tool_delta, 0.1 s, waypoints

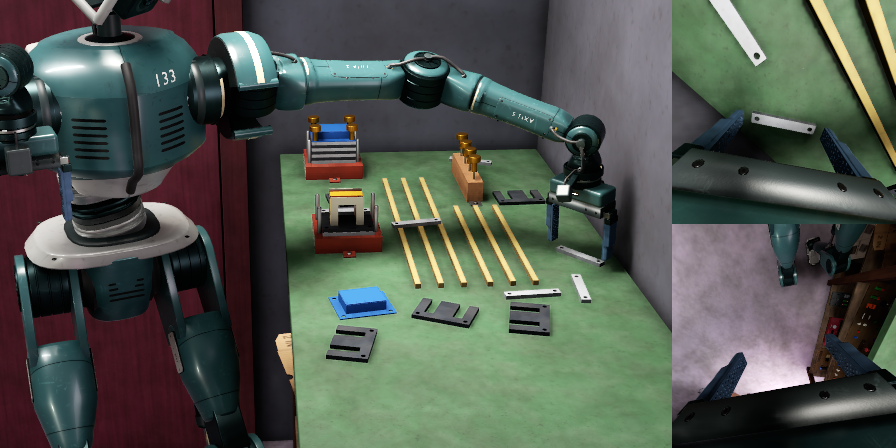R -432 572 1360, 0 100 0, 91 0 41, 110. L 445 791 1768, 5 100 5, -68 0 73, 107. Base. Camera 1623, 0 39 92, 100 0 0

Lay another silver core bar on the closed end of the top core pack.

R500500499 L501501513500500500500 B500500500
